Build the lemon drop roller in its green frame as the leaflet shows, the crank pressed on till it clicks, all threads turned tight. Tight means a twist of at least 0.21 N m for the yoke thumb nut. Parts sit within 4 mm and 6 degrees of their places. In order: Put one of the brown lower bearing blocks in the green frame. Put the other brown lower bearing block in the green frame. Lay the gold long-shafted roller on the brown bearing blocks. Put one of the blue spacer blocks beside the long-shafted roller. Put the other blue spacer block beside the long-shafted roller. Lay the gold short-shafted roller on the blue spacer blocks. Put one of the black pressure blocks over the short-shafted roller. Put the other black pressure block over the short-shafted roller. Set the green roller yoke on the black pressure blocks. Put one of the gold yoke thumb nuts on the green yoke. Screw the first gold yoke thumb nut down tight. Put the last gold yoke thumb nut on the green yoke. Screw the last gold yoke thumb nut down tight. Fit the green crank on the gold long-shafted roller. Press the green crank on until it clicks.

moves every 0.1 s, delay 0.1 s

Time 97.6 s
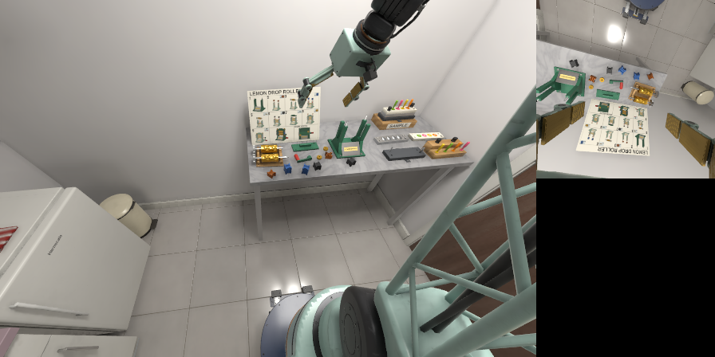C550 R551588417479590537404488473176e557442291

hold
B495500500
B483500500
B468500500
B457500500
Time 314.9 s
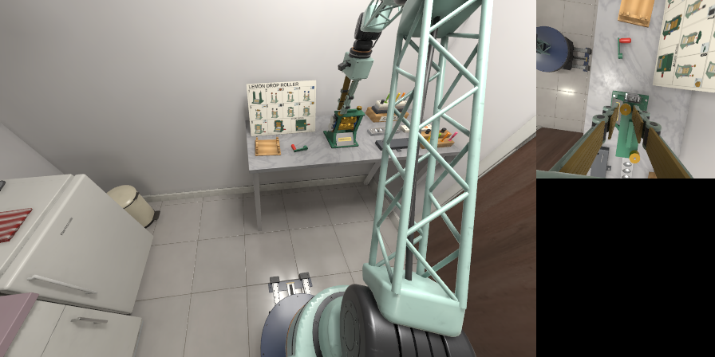C550 R598628485500600500471500596034e577501377

R500500500500461500500
R500500500500461501500
R500501500500460501500
R500504500500465500500
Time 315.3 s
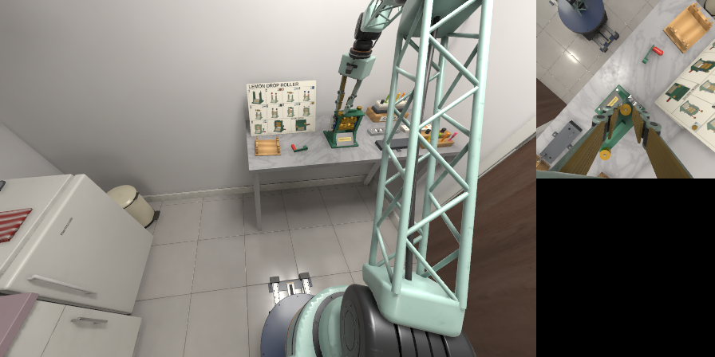C550 R598628485500600500422500563034e577501377

R499510500500480500500
R500513500
R501509500
R500502500
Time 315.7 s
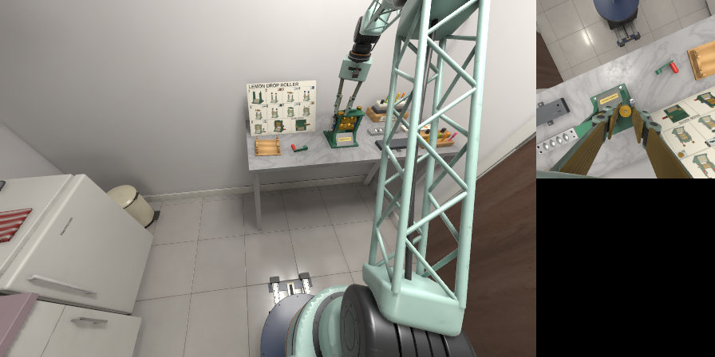C550 R598633484500600499409500541034e577502378

hold
hold
R500500500500500500480
hold
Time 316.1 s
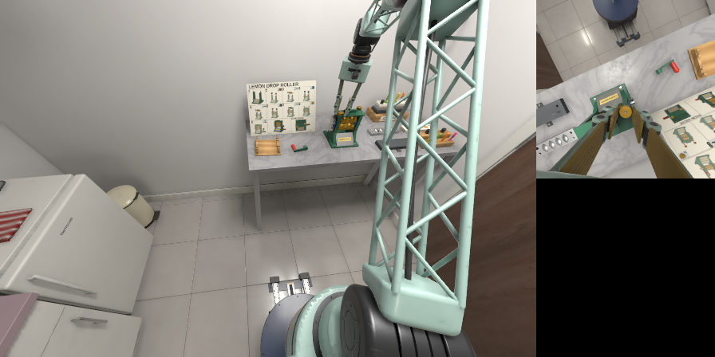C550 R597633484500600500409500541034e577502378

hold
hold
hold
hold
R500500500500505500500
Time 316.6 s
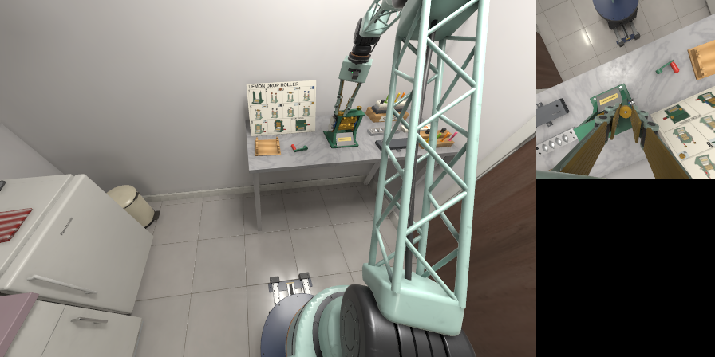C550 R598633484500600500409500541027e577502378

R500500500500520500500
R500500500500533500500
R500500500500525500500
R500500500500510500500
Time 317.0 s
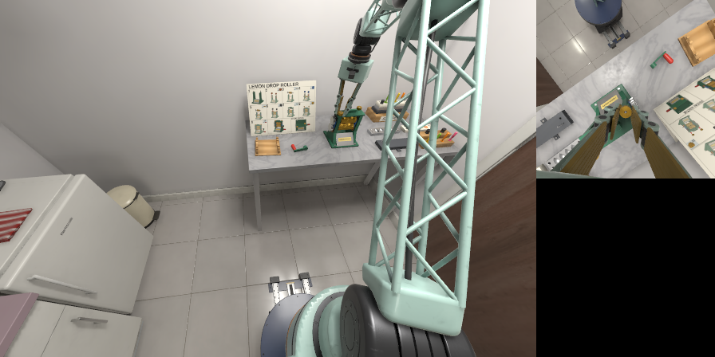C550 R598633484500600500423500563028e577502378

hold
hold
R500500500500516500500
R500500500500533500500
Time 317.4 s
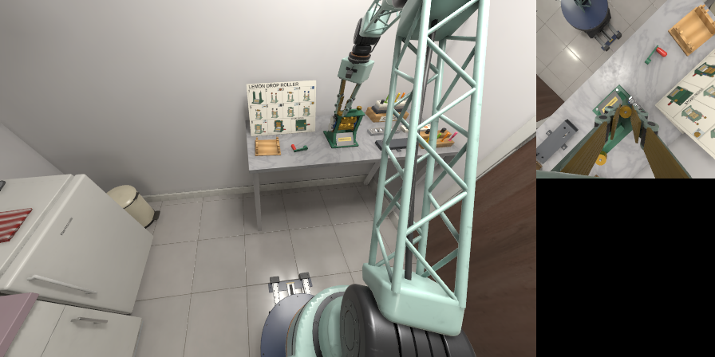C550 R598633484500600500428500570027e577502378

R500500500500539500500
R500500500500538500500
R500500500500527499500
R500500500500515499500
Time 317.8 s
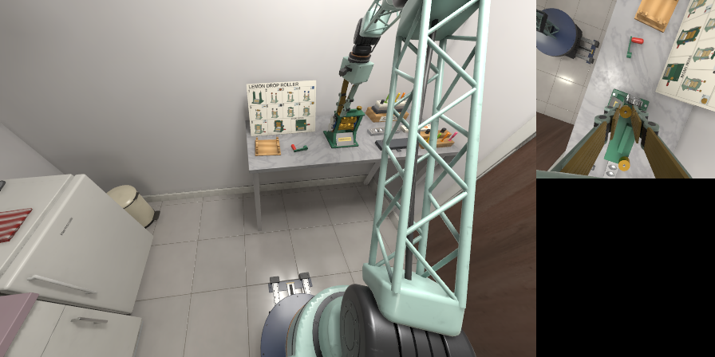C550 R598633484499600500473500596028e577502378

R500500500500506500500
hold
hold
R500500500500500500510
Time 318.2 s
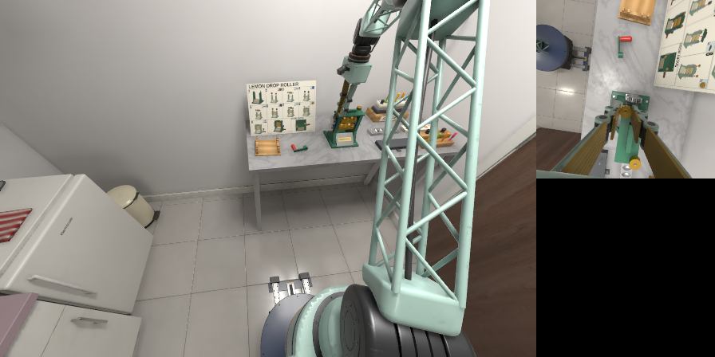C550 R598633484500600500486500599026e577502378

R500500500500500500507
hold
hold
hold
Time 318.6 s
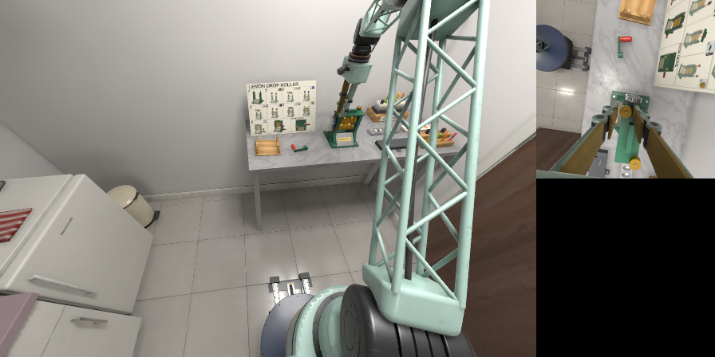C550 R598633484500600500486500599034e577502378

hold
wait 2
R500492500500500500509
R499484500500501500500
R495474499501503500500
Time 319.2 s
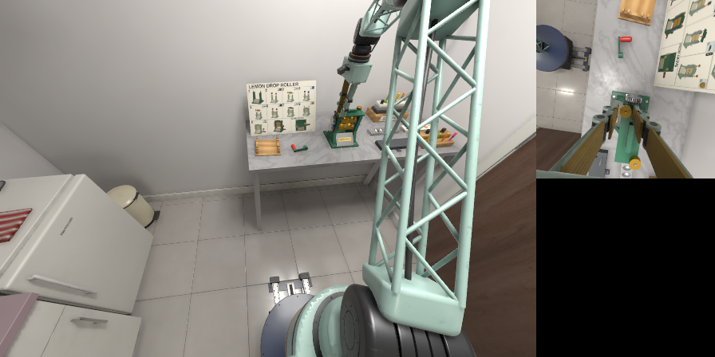C550 R598630484500600500486500599034e577501377

R490474497501505500500
R479491492500508500500
R471512490498511500500
R474519491499514500500
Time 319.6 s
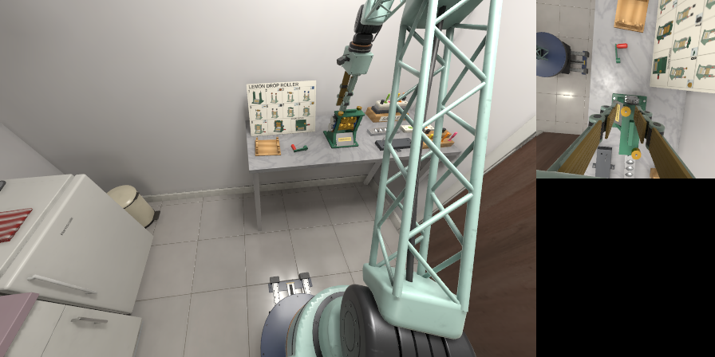C549 R591624482500600501496499600043e572496374

R484514495501516500500
R489512495502517500500
R489515496502518500500
R487516495502518501500
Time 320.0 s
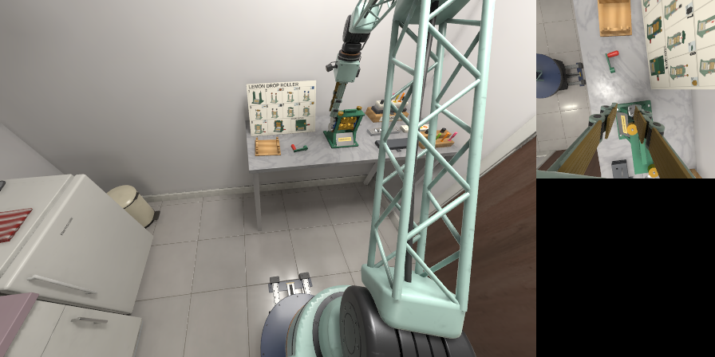C550 R584631480501600502520497598043e568494373

R486516495502517501500
R484519495502517501500
R482521494502518501500
R482522494502518501500
